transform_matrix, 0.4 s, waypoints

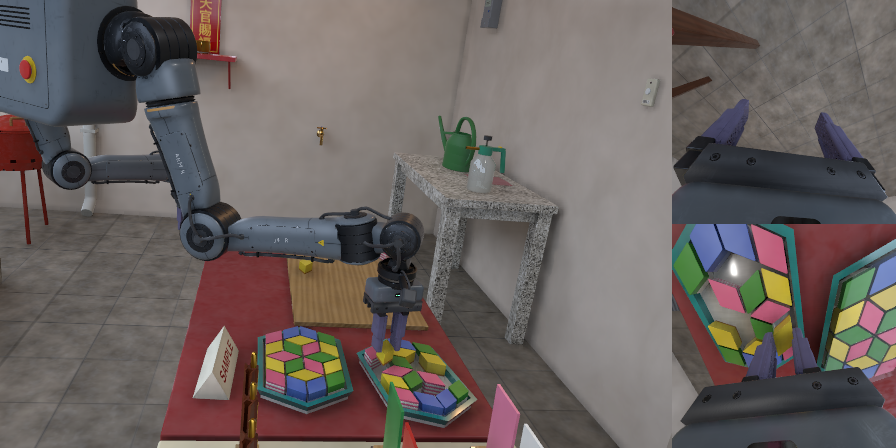R 195 -693 833, 0 0 -100, -78 62 0, 25. L 497 138 763, 0 0 -100, 0 100 0, 94. Base. Camera -658 -1090 1340, 81 51 -30, 56 -82 11
right matrix: -0.622 -0.783 0.005 0.195 -0.783 0.622 0.002 -0.693 -0.005 -0.002 -1.000 0.833; gripper: 0.025
left matrix: -1.000 0.000 0.000 0.497 0.000 1.000 0.000 0.138 0.000 0.000 -1.000 0.763; gripper: 0.094
base: 0.000 0.000 0.000

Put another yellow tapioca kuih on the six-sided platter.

right matrix: -0.629 -0.778 0.004 0.193 -0.778 0.629 0.001 -0.693 -0.003 -0.002 -1.000 0.827; gripper: 0.023
